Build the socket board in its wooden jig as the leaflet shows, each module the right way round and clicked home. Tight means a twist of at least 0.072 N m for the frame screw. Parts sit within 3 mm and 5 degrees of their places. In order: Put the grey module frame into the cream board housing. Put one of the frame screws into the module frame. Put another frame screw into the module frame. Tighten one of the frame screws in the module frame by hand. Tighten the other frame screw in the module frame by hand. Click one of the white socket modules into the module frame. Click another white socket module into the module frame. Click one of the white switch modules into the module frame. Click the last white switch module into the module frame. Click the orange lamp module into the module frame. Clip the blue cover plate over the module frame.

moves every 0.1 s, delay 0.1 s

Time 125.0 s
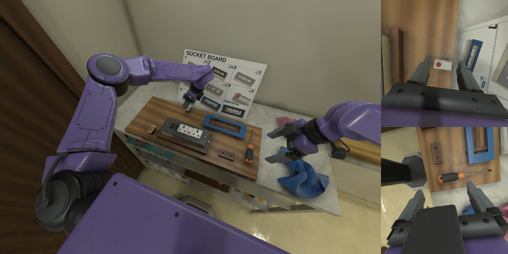C555 R570605300465593514539500592094e625546217 L495628380468593518548499588056e444552330 E522555

L499519501
L500515500
L500509500
hold
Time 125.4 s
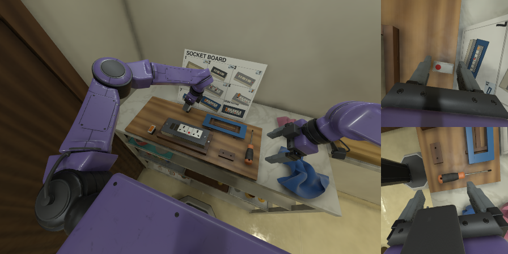C555 R570605300465593514539500592094e625546217 L495634380468593517547500588056e444555330 E522555

hold
hold
L500500500500500500476
hold
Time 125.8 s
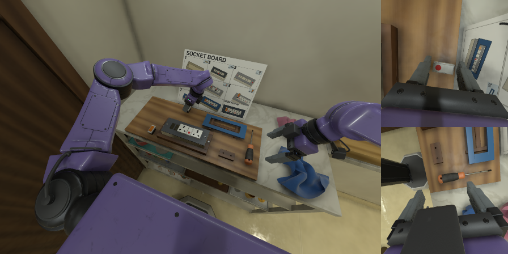C555 R570605300465593514539500592094e625546217 L495634380468593517547500588055e444555331 E522555

hold
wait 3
L500494499
L499485496
L494466484500499500500
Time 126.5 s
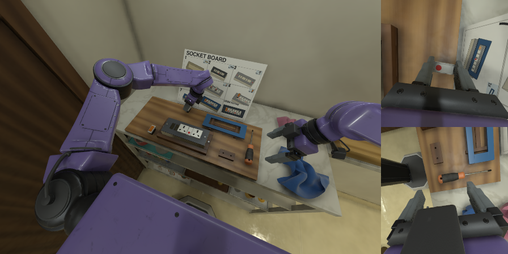C555 R570605300465593514539500592094e625546217 L495634380468593517547500588044e444555330 E522555

L488449467500498500500
L480442443500496500500
L473446423500495501500
L469465411499494501500
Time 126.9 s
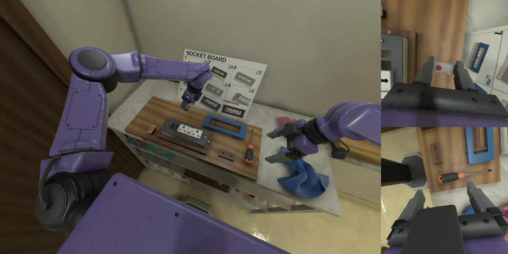C555 R570605300465593514539500592094e625546217 L491620370468593517545499589044e437547328 E522555

L468484411499494501500
L474503427499494501500
L482513449
L490514471
